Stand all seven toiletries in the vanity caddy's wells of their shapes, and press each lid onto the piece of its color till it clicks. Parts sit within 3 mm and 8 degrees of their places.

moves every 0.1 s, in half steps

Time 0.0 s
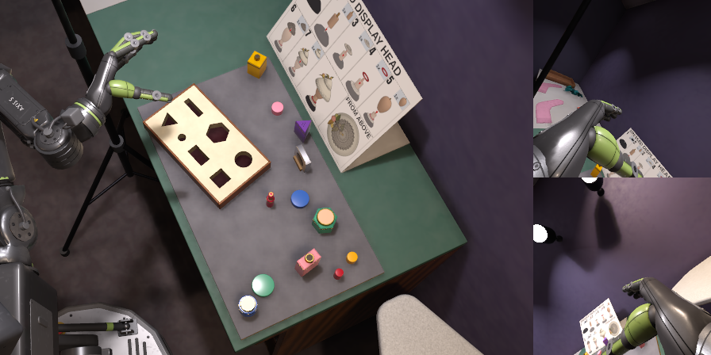C569 R495794266504504600596473497096t515488623i521606624m504606625r487607622l472604602e445871204 L463760401593518532527526407096t515512623i521394624m504394625r487393622l472396602e371780408

R501498498 L501498498
R501494498 L501494498
R501482498e500484500 L501480498e500482500
R501466498e496466501 L501464496e500466500
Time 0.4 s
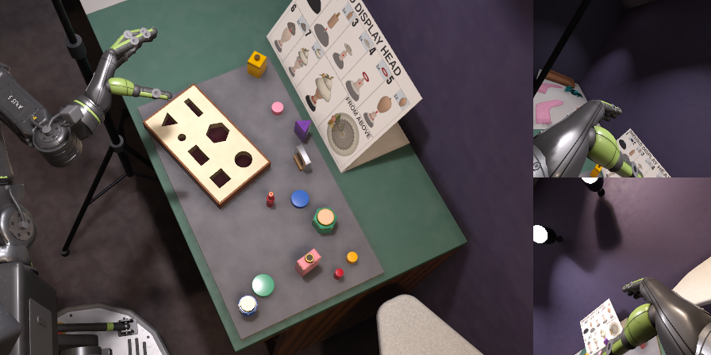C569 R495791266504504600596473497096t515488623i521606624m504606625r487607622l472604602e446869204 L463757401593518532527525407096t515512623i521394624m504394625r487393622l472396602e371778408

R501454498e500456500 L501452496e500454500
R501446498e511450499 L501446498e499450498
R501450498e509452498 L501448498e497452497
R501458498e498458499 L499456498e500458500
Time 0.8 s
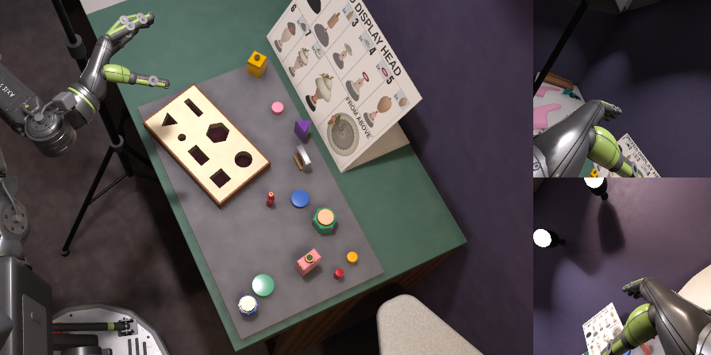C569 R495780266504504600596473497096t515488623i521606624m504606625r487607622l472604602e447858204 L464746401593518532527526407096t515512623i521394624m504394625r487393622l472396602e370768408

R499460498e496460501 L499458498e500460500
R499456498e500458500 L501456498e500458500
R499458498e498460499 L501458498e500460500
R501470498e487466501 L499468498e503468505
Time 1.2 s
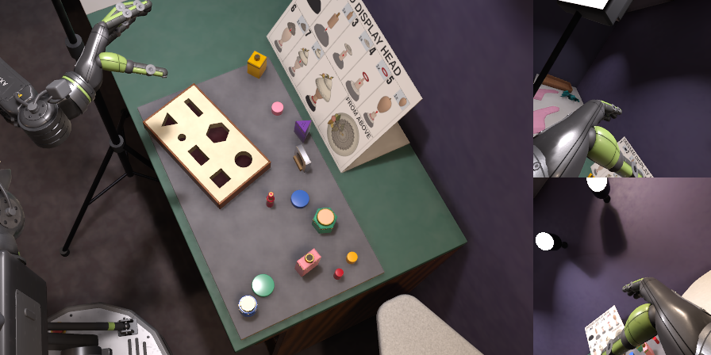C569 R495772266504504600596473497096t515488623i521606624m504606625r487607622l472604602e447849204 L464738401593518532527525407096t515512623i521394624m504394625r487393622l472396602e370758408

R501486498e485482502 L499484498e503484505
hold
R499498498
hold
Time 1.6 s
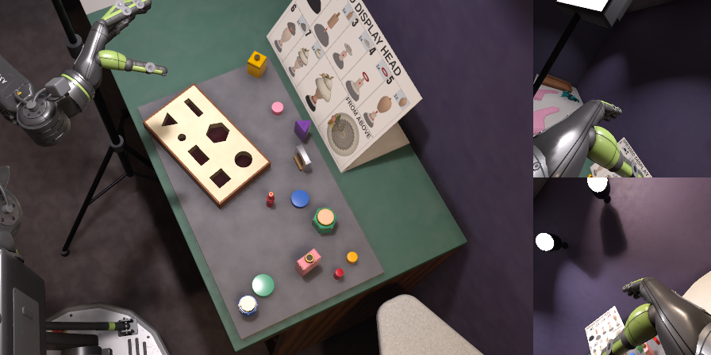C569 R495770266504504600596473497096t515488623i521606624m504606625r487607622l472604602e445847204 L464736402593518532527525407096t515512623i521394624m504394625r487393622l472396602e371757408

hold
hold
B498500492
B494499477
B489499459
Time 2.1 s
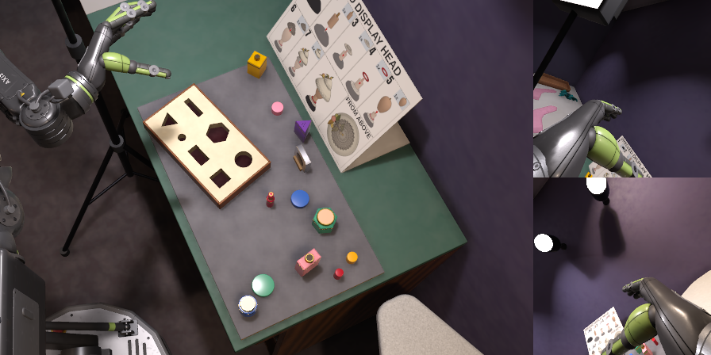C569 R494770263507504600596473494096t515488623i521606624m504606625r487607622l472604602e442847202 L467737399594519529524525406096t515512623i521394624m504394625r487393622l472396602e373757408

B486499446
B484499441
B485498444
B487499452
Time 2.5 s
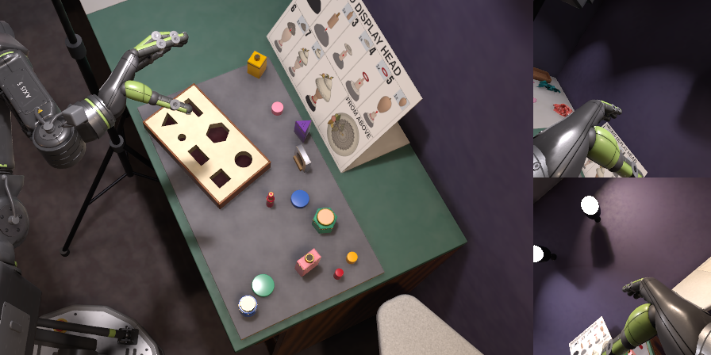C569 R482770244524504597594473478096t515488623i521606624m504606625r487607622l472604602e421847193 L478736383597518513508526404096t515512623i521394624m504394625r487393622l472396602e389757408

B491499467
B496500485
hold
hold
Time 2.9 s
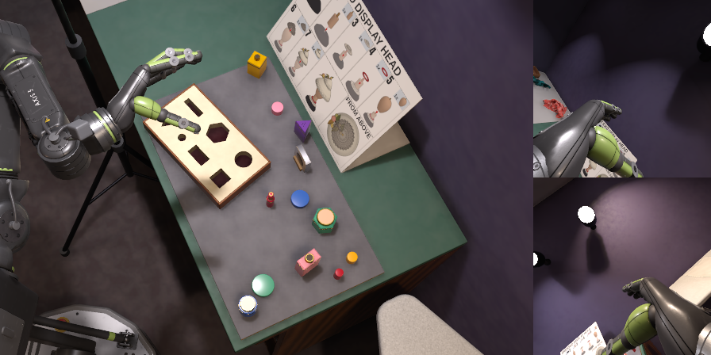C569 R477770238530504595592473472096t515488623i521606624m504606625r487607622l472604602e413847191 L482736377598518507502526403096t515512623i521394624m504394625r487393622l472396602e395756407

hold
hold
hold
hold
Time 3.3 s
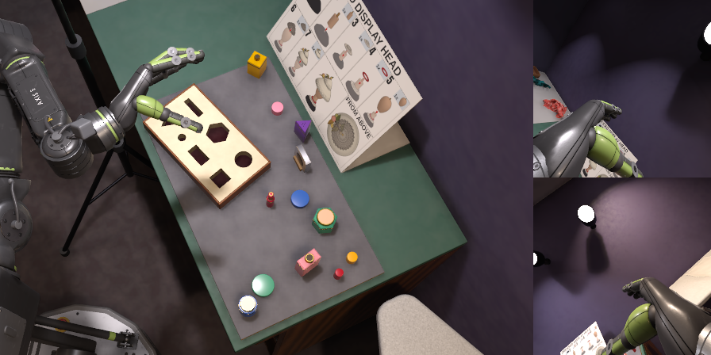C569 R478770238530504595592473472096t515488623i521606624m504606625r487607622l472604602e414847191 L483736377598518507502525403096t515512623i521394624m504394625r487393622l472396602e395757407

L503504497499502502500
L516520496501506511500
L533542493500512521500e519524507
L550564485502520530500e532540511
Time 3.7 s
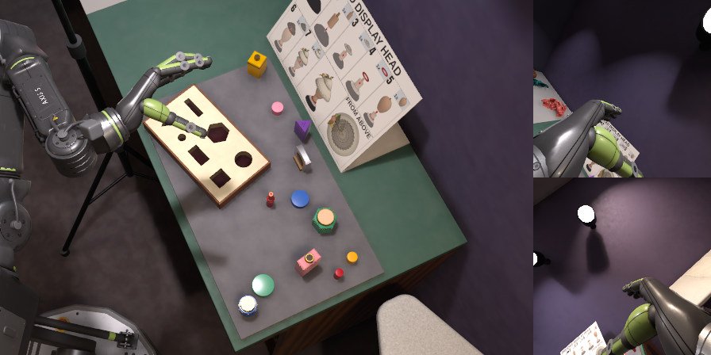C569 R478770238530504595592473472096t515488623i521606624m504606625r487607622l472604602e414847191 L486742376596526502495525403096t515512623i521394624m504394625r487393622l472396602e397759408

L563590476502530536500e541556509
L569612463503538542500e542568512
L568628451502546544500e548580505
L562640434503554542500e550592500
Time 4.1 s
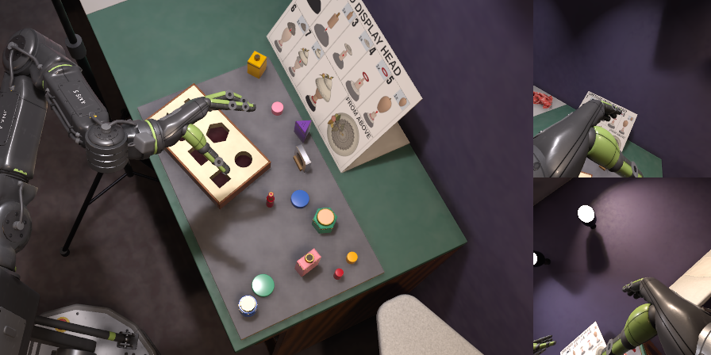C569 R478770238530504595592473472096t515488623i521606624m504606625r487607622l472604602e414847191 L501767368581554478461521410096t515512623i521394624m504394625r487393622l472396602e406774410

L552648417502560538500e548600493
L541648406499562533500e544604485
L527642396495564524500e536604477
L514632392493562517500e530602469
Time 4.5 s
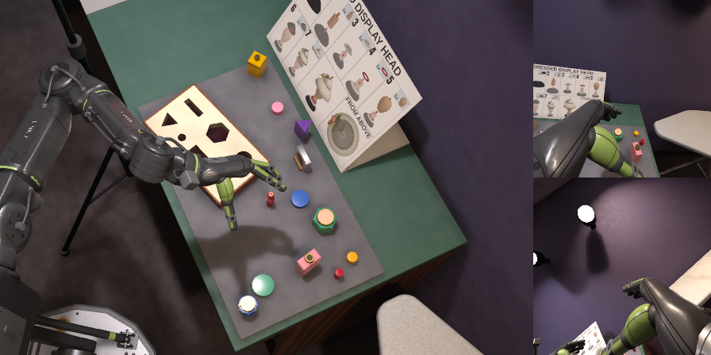C569 R478770238530504595592473472096t515488623i521606624m504606625r487607622l472604602e414847191 L510800347547571447421506439096t515512623i521394624m504394625r487393622l472396602e416796407

L501614394491556510500e522596465
L493594398491548504500e517586463
L489580407490540499500e510574463
L486560423490532497500e503560468
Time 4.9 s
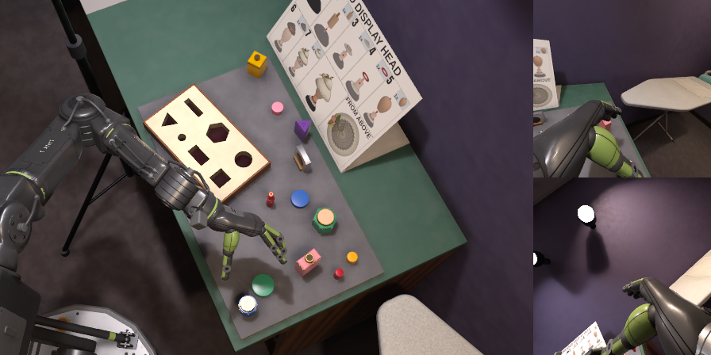C569 R478770238530504595592473472096t515488623i521606624m504606625r487607622l472604602e414847191 L509822325520568430404499472096t515512623i521394624m504394625r487393622l472396602e420815399

L487542442491524495500e501546473
L491526460493516496500e501530482
L493512479
hold
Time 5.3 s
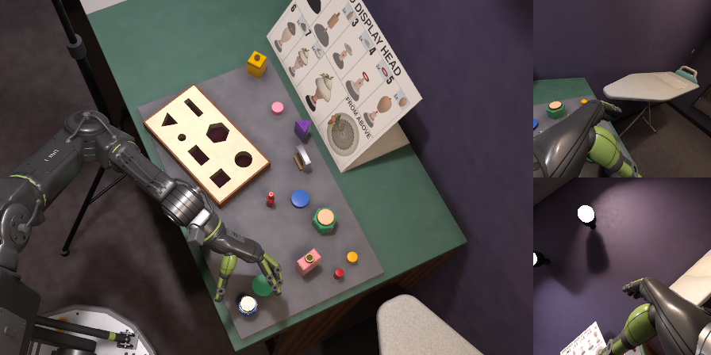C569 R478770238530504595592473472096t515488623i521606624m504606625r487607622l472604602e414847191 L507829316512564424401500484096t515512623i521394624m504394625r487393622l472396602e420822395

hold
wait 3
L498496499
L496496499
L496496499
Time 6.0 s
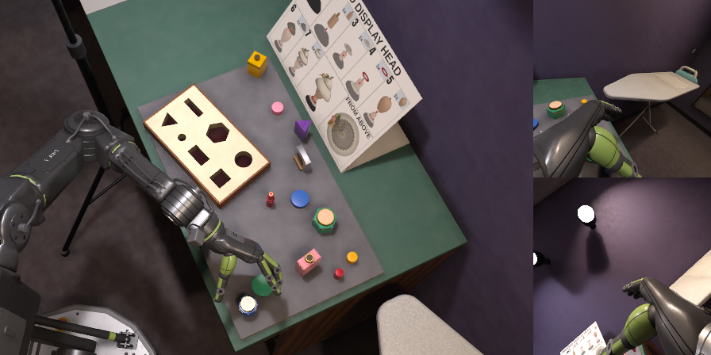C569 R478770238530504595592473472096t515488623i521606624m504606625r487607622l472604602e414847191 L506829315512564424401500484096t515512623i521394624m504394625r487393622l472396602e420822395

hold
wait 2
Li498500500m500512501r500507501l500501500
Li496500500m500543488r500533498l502518507
Li495500500m501559464r502561474l505549500
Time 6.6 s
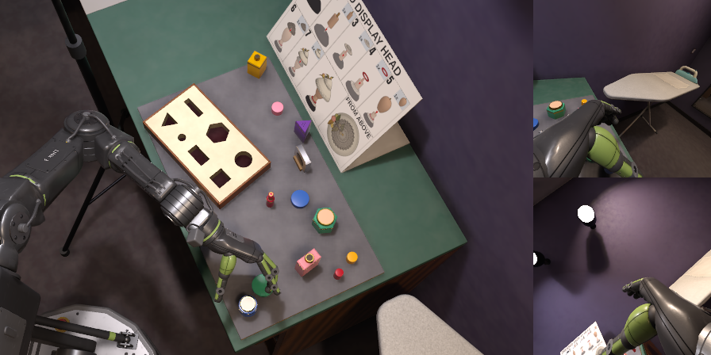C569 R478770238530504595592473472096t515488623i521606624m504606625r487607622l472604602e414847191 L506829315512564424401500484088t515512623i518395624m504423621r487415622l473406607e420822395

Lm502545454r502555453l507563475
Li498500500m502520465r504532452l505544455
Lr502506471l503516461
Lm501502493r500501491l501501481
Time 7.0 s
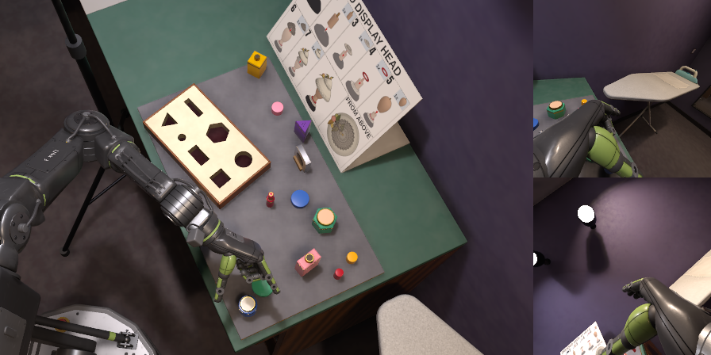C569 R478770238530504595592473472096t515488623i521606624m504606625r487607622l472604602e414847191 L506829315512564424401500484072t515512623i516395624m506456579r490460572l478462568e420822395

Lm500501495r500500494l501500493
L499504504500502500500t500490501i500510501l501500495
L500516515500506500500t500488501i500511501
L500538521501512498500t500486501i500514501
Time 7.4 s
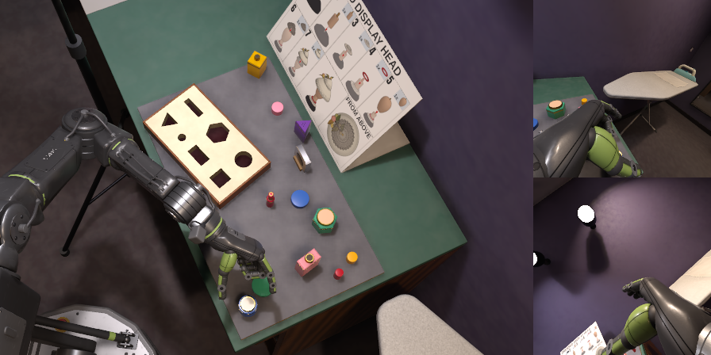C569 R478770238530504595592473472096t515488623i521606624m504606625r487607622l472604602e414847191 L507831318510564424401500487057t515502624i516405625m506457574r490460566l479461560e419821396

L500566523501518498500t500496501i500504501
L501578519500518500500t500482501i500519501m500500498r500499498l500500499
L501570511500516500500t500497500i500503500m500499500r500499500l500500501
L499554504501512498500t501481499i501518499m500500498r500500499l500500499
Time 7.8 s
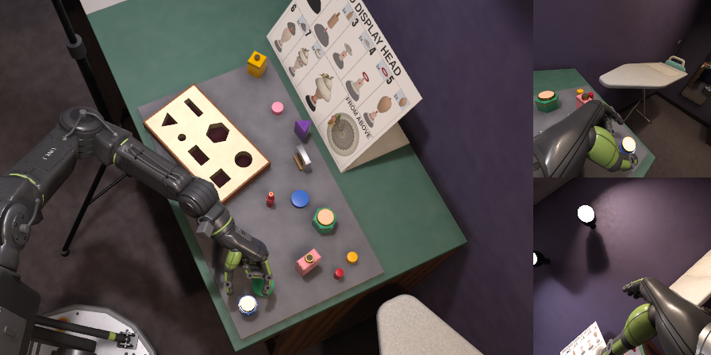C569 R478770238530504595592473472096t515488623i521606624m504606625r487607622l472604602e414847191 L507847321500564423400500500039t515491625i516417626m506456573r490459565l479461559e416822396

L498534499502506499500t500504499i500494499m500500501r500500501l500500501
L496518499i499495499
L496506499r500500501
L496502499
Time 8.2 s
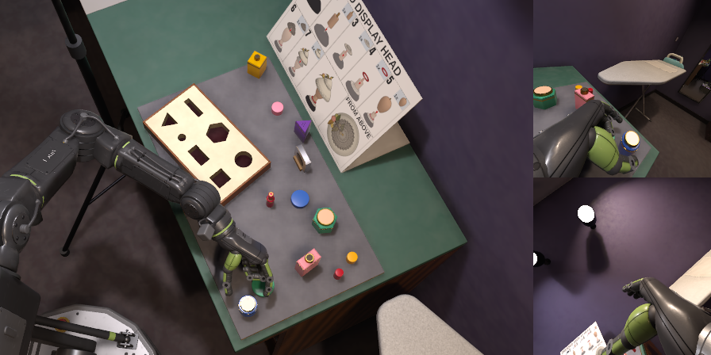C569 R478770238530504595592473472096t515488623i521606624m504606625r487607622l472604602e414847191 L507851321499565424400500502044t515493625i515413625m506457574r490460566l478461560e416823395

Li500499500
L499498498
hold
hold
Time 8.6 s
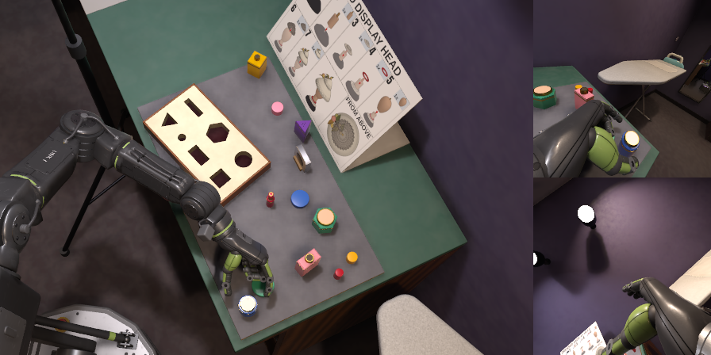C569 R478770238530504595592473472096t515488623i521606624m504606625r487607622l472604602e414847191 L507852321499565424400500502045t515494624i515413625m506457574r490460566l478461560e416823395

L498506493t500496500i500506500
L498514485
L499520481t500496500i500506500
L499520481t500496500i500505500
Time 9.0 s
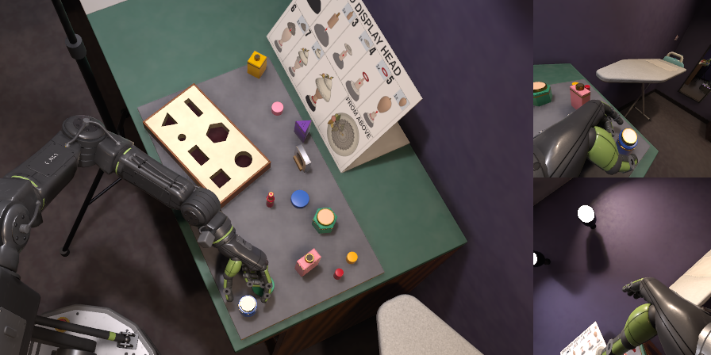C569 R478770238530504595592473472096t515488623i521606624m504606625r487607622l472604602e414847191 L507855318499565424400500502038t515490624i515419625m506457574r490460566l478461560e417826394

L497516482t500496500i500505500
L496512486i500505500
L498508493500502500500t500497500i500505500
L499504498t500496500i500505500
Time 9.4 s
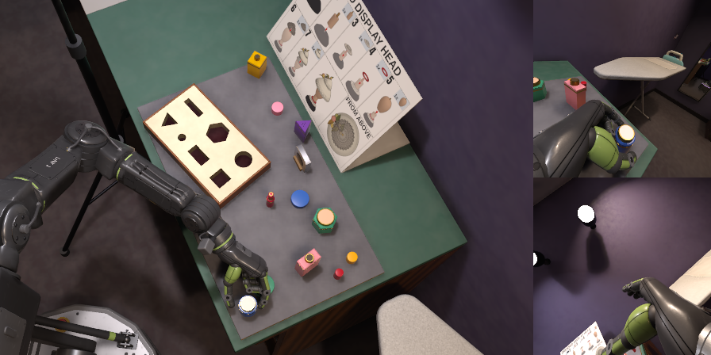C569 R478770238530504595592473472096t515488623i521606624m504606625r487607622l472604602e414847191 L507858316498565424400500502032t515487624i515424625m506457574r490460566l478461560e417828392

Lt500496500i500505500
Lt500496500i500505500
Lt500495500i500505500
Li500505500
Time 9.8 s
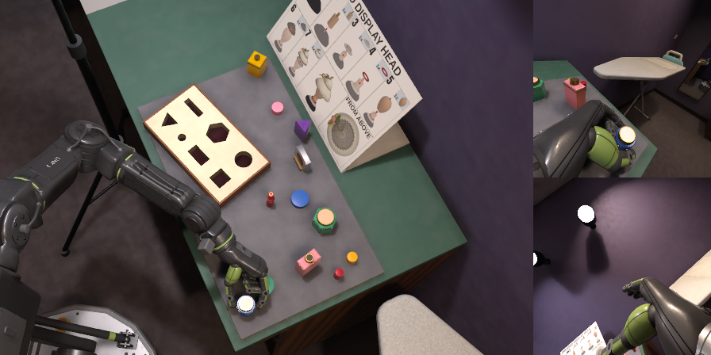C569 R478770238530504595592473472096t515488623i521606624m504606625r487607622l472604602e414847191 L507858316498565424400500503025t515482625i515429625m506457574r490460566l478461560e417828391

Lt500499500i500501500
Lt501493499i501507499m500500499r500500499l501500499
Lt501486497i502513496m500500497r500500497l501500497
Lt501482496i502517495
L498494499m500500497r500500497l501500497
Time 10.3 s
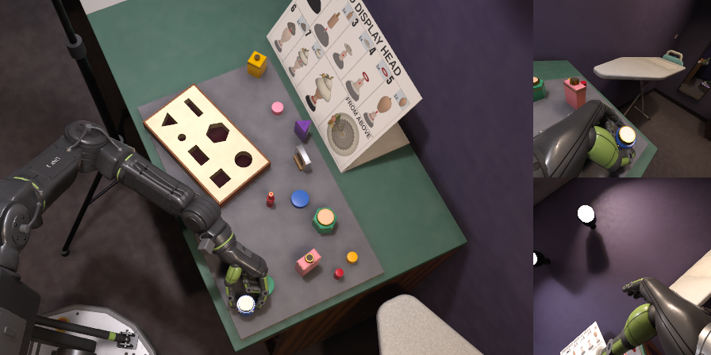C569 R478770238530504595592473472096t515488623i521606624m504606625r487607622l472604602e414847191 L507858316498565424400500503022t515481624i516431625m506457571r490460564l479461558e417828391

L499476502t501482497i502517496m500500497r500500497l501500497
L499456512501500502500m500500497
L497442539503500503500m500500497r500500497l500500498
L498438568505500505500i502518495m500500497r500500497l500500498
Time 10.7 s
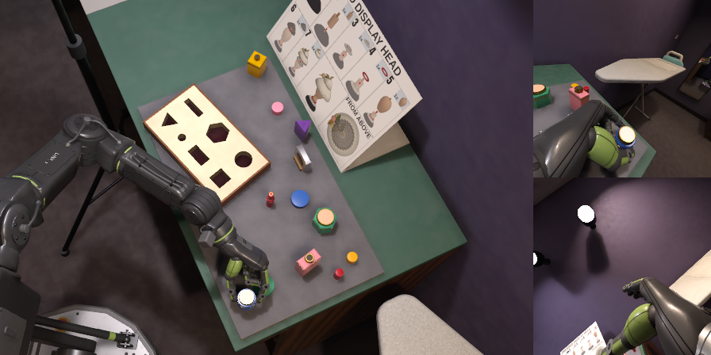C569 R478770238530504595592473472096t515488623i521606624m504606625r487607622l472604602e414847191 L507851320497566425400499502022t515480624i515431625m506457568r490460561l479461555e417823395

L496446586505500505500
L496456596505500505500t502483496m500500497r500499497l500499498
L495466600505500505500
L496474603507500506500
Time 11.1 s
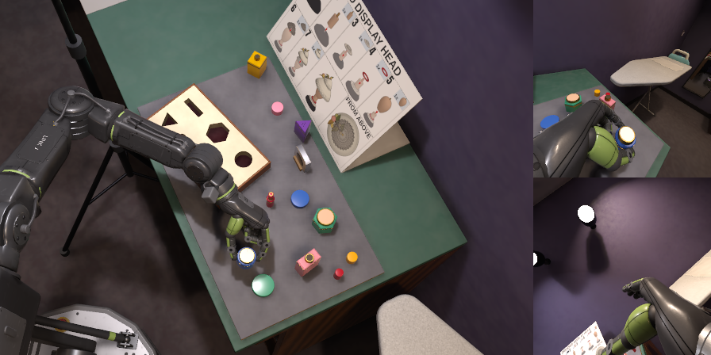C569 R478770238530504595592473472096t515488623i521606624m504606625r487607622l472604602e414847191 L506841341495568427400494502022t515480624i515431625m506456565r490459557l479460552e413810403

L494480602507500506500m500499498r499499499l500499499
L494482602505500505500
L494488602505500505500
L495492605507500506500m500499500r500498499l500499499
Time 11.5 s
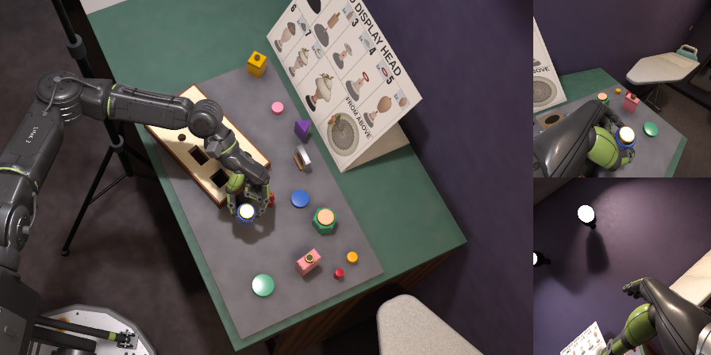C569 R478770238530504595592473472096t515488623i521606624m504606625r487607622l472604602e414847191 L505838364492571430401490501022t515480624i515431625m506456563r490459556l478459551e409803407

L494496602507500506500
L495498600507500506500
L495506598507500506500
L495514592507502506500
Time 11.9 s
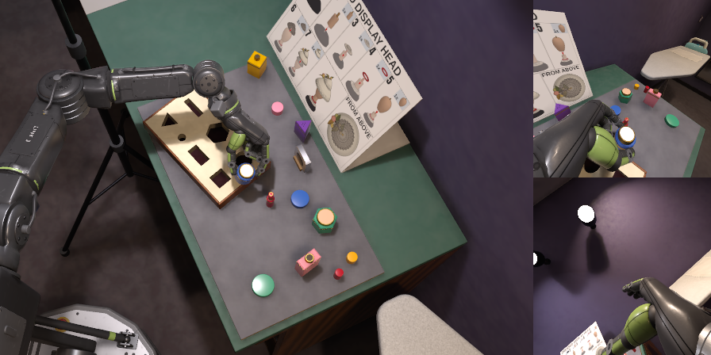C569 R478770238530504595592473472096t515488623i521606624m504606625r487607622l472604602e414847191 L505838387489573433401486501023t515480624i515431625m506455563r490457556l478458551e412802406

L496522574505502505500
L496528551505500504500
L497528526503500503500
L498520508
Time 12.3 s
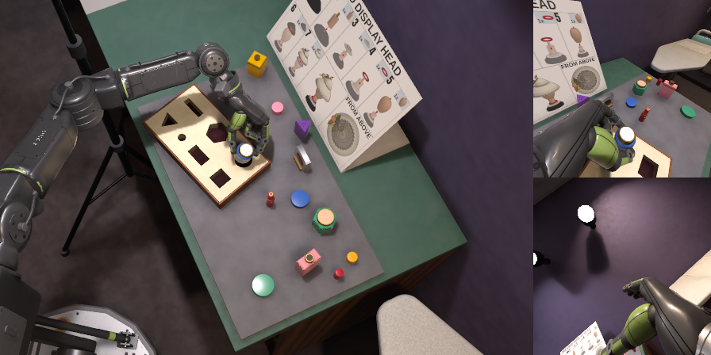C569 R478770238530504595592473472096t515488623i521606624m504606625r487607622l472604602e414847191 L504844400487575435401483501023t515480624i515431625m506455563r490457556l478458551e417805404

L496510499
L497502497
L499498498
hold
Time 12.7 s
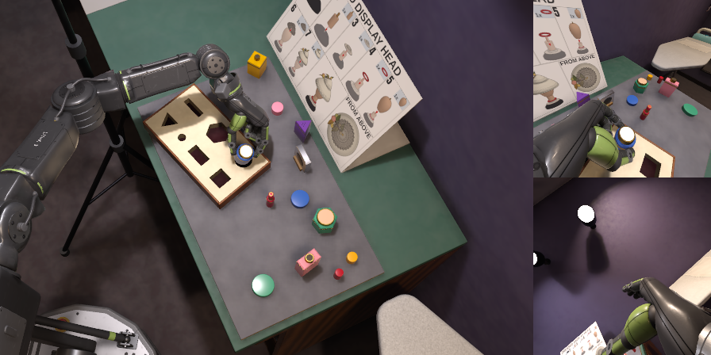C569 R478770238530504595592473472096t515488623i521606624m504606625r487607622l472604602e414847191 L504846400486575435402483501023t515480624i515431625m506455563r490457556l478458551e418806403

hold
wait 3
L497496497
hold
hold
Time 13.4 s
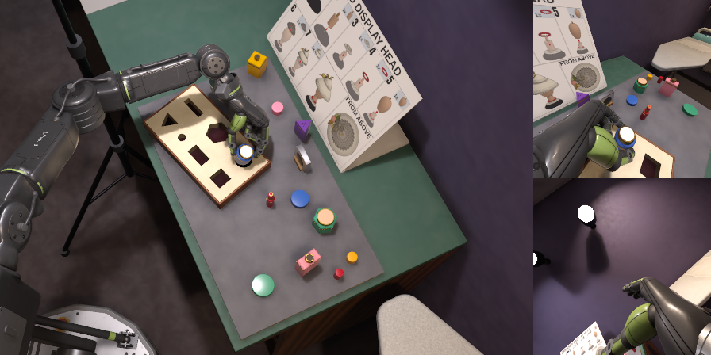C569 R478770238530504595592473472096t515488623i521606624m504606625r487607622l472604602e414847191 L504846400486575435402483501023t515480624i515431625m506455563r490457556l478458551e418806404

L497502497
L497506495501500498500
L499508496
L499506498
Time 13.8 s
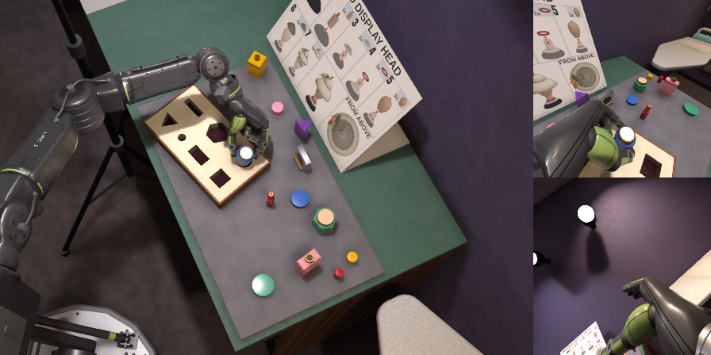C569 R478770238530504595592473472096t515488623i521606624m504606625r487607622l472604602e414847191 L504848400487575435401483501023t515480624i515431625m506455563r490457556l478458551e417807403

L502502494
L505500491499500498500
L499502498492502492500
L490504506483500485500
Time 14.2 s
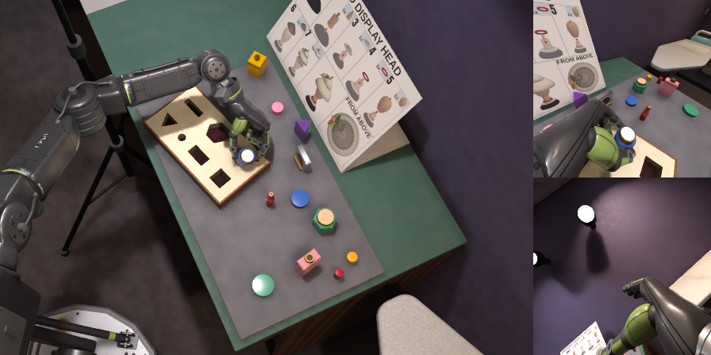C569 R478770238530504595592473472096t515488623i521606624m504606625r487607622l472604602e414847191 L505849399488574433401486502023t516481624i515431625m506455563r490457556l478458551e418809403

L487508509479498479500
L487512509479500479500
L490514506487500488500
L494516498
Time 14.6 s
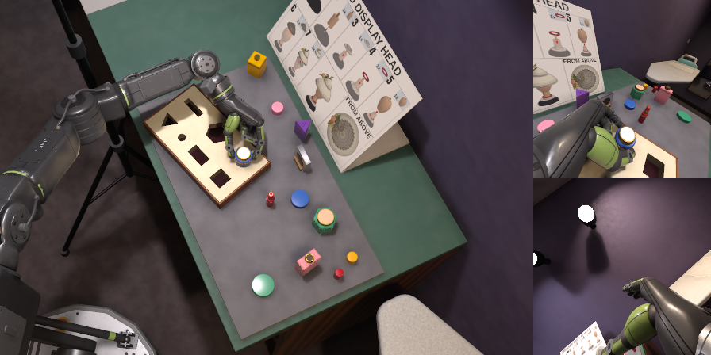C569 R478770238530504595592473472096t515488623i521606624m504606625r487607622l472604602e414847191 L504852401498565424400499502023t515480624i515431625m506455563r490457556l478458551e417814400

L497516495
L497514497
hold
hold
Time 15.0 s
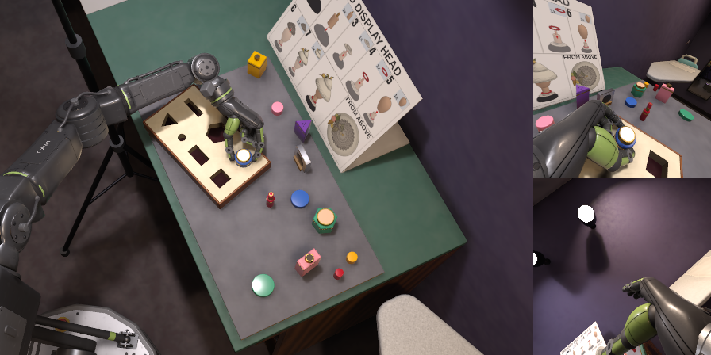C569 R478770238530504595592473472096t515488623i521606624m504606625r487607622l472604602e414847191 L504855401498564424400499502023t515480624i515431625m506455563r490457556l478458551e418816399

hold
Lt500491499i501509498
L499496498t500501500i500501500
Lt500502500i500498500
L497492497t500504500i500496500
L496476501502496501500t500509500i500488500m500501503r500501502l500501501
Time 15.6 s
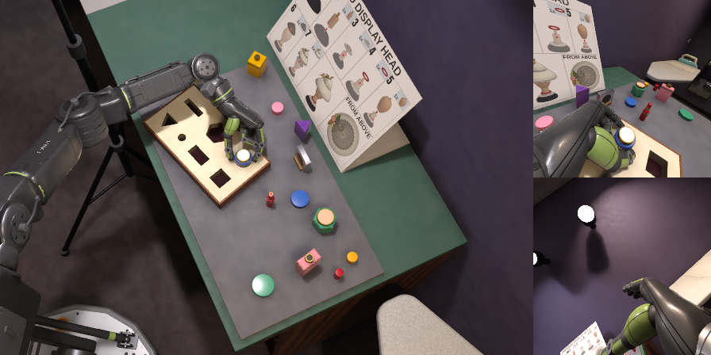C569 R478770238530504595592473472096t515488623i521606624m504606625r487607622l472604602e414847191 L503854401497564424400499503027t515483624i515428625m506455563r490457556l478458551e418815400

L498460508502490501500t500511500i500485500m500501507r500503503l501502505
L496448528504478501500t500507500i500489500m500502507r500501505l500501504e459464526
L494442550504468501500m500501507r500501503l501502504e452454530
L494446565506464502500m500500505r500499505l501501504
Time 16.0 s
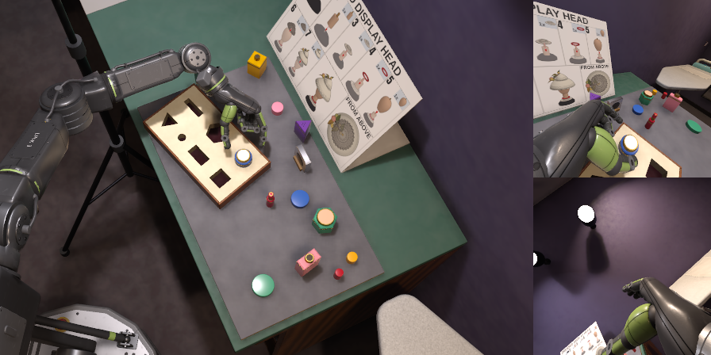C569 R478770238530504595592473472096t515488623i521606624m504606625r487607622l472604602e414847191 L503845407508566426401498487042t514492624i515415625m506457571r490459560l478460555e409808405

L496458574506464502500t500499500r500501505l501501504
L497468578506464502500i500501500r500501505
L496476582506464502500m500500501
L496482580506464502500l500500501
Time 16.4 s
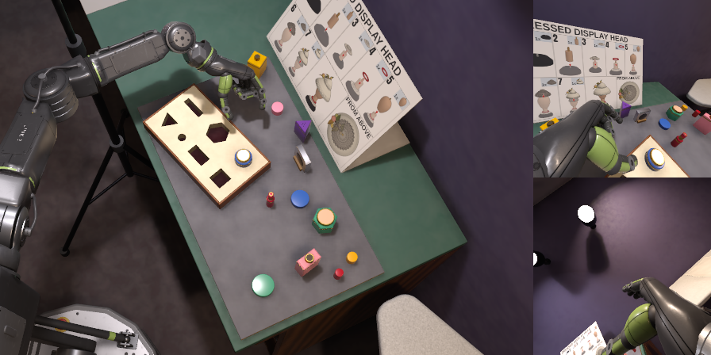C569 R478770238530504595592473472096t515488623i521606624m504606625r487607622l472604602e414847191 L504838424527569433408498461041t515491624i515415625m506456574r490460566l479461559e404802408

L498484581506464502500
L496488582506464502500e500476506
L496492582505464504500
L498496581507464504500
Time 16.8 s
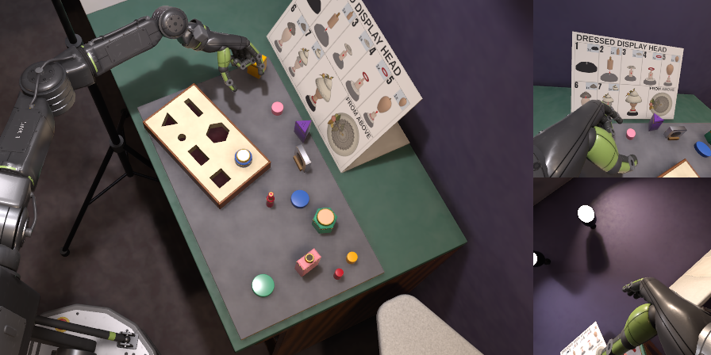C569 R478770238530504595592473472096t515488623i521606624m504606625r487607622l472604602e414847191 L504836443542572445422498437041t515491624i515415625m506456574r490460566l479461560e404797409

L499502579508464502500
L500510575506464502500
L501516569506466502500
L499522554506472502500
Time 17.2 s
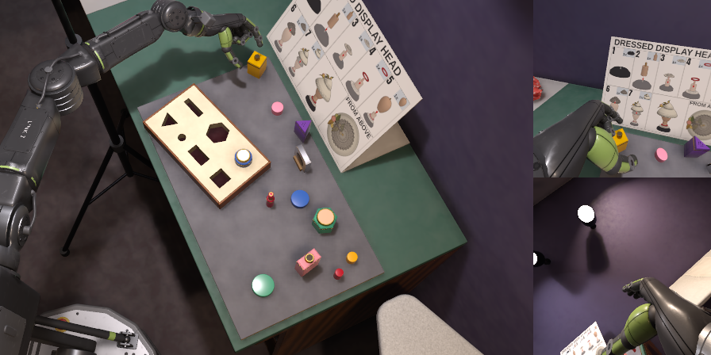C569 R478770238530504595592473472096t515488623i521606624m504606625r487607622l472604602e414847191 L505838461554575461442500419041t515491624i515415625m506456574r490460566l479461560e409796408

L498528535506478502500
L500526516504486501500
L499518504
L497510495500498500500
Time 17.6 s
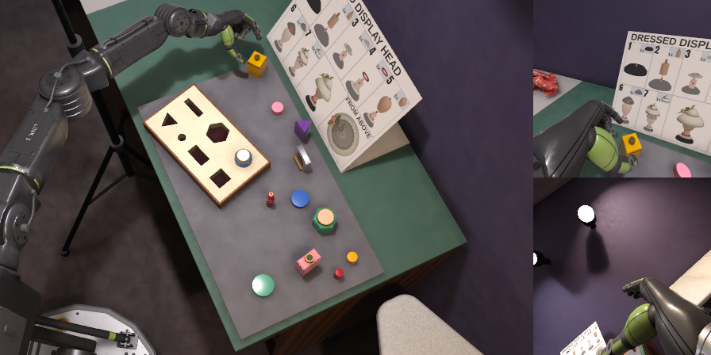C569 R478770238530504595592473472096t515488623i521606624m504606625r487607622l472604602e414847191 L505844467557576469451501413041t515491624i515415625m506456574r490460566l479461560e412800407

L497504495
hold
hold
hold
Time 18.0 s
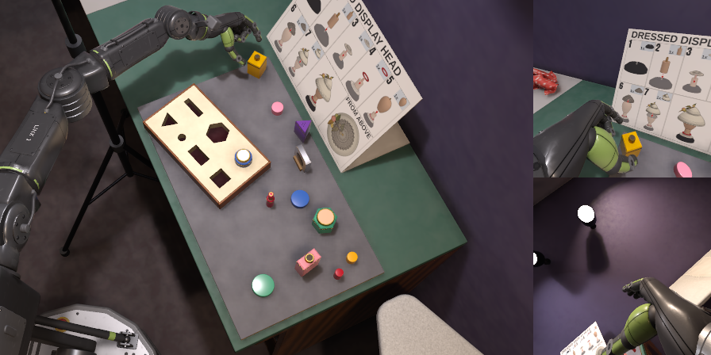C569 R478770238530504595592473472096t515488623i521606624m504606625r487607622l472604602e414847191 L505845467557576469452501412041t515491624i515415625m506456574r490460566l479461560e412800407

L502508494t500496500i500505500
L508518492
L511524491t500496500i500505500
L511526489t500496500i500505500
